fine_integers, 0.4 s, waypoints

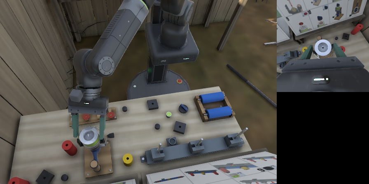R 627 -437 178, 68 -16 -72, -22 -97 0, 70. Camera 868 -321 750, -55 9 -83, 14 99 1
62703,-43732,17806,28177,-3167,11417,7038

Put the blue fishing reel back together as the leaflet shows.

62502,-43708,19006,28197,-3325,11334,6975
